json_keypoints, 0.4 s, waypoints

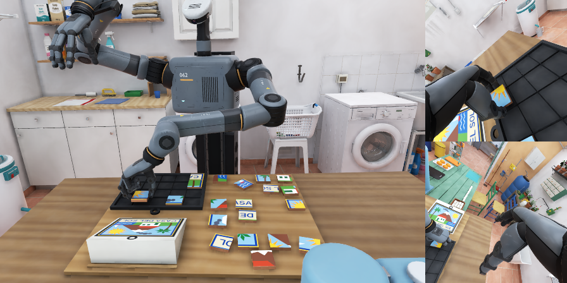R 562 -201 453, 0 0 -100, 100 0 0, 96, tips 17 -13 122, 29 106 123, 6 107 125, -18 107 121. L 579 -50 51, -1 0 -100, -25 97 0, 46, tips 16 -14 124, 26 -77 124, 6 -77 125, -14 -42 56. Base. Camera 1251 410 497, -90 -29 -34, -29 96 -3
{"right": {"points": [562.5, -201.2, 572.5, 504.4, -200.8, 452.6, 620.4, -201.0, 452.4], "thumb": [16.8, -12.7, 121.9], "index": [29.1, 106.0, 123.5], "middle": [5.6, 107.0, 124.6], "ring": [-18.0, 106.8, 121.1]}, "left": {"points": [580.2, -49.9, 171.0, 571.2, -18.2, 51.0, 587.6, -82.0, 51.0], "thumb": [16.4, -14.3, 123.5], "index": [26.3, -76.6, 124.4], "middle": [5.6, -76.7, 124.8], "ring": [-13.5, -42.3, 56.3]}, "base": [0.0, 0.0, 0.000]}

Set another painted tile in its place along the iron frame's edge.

{"right": {"points": [562.4, -201.0, 572.6, 504.2, -200.7, 452.6, 620.2, -200.8, 452.5], "index": [29.1, 105.9, 123.5]}, "left": {"points": [577.3, -51.9, 157.5, 573.0, -26.4, 37.6, 585.8, -76.3, 37.6], "thumb": [17.1, -21.5, 123.1], "index": [26.3, -72.4, 123.9], "middle": [5.6, -72.1, 123.9], "ring": [-13.4, -42.3, 56.2]}}
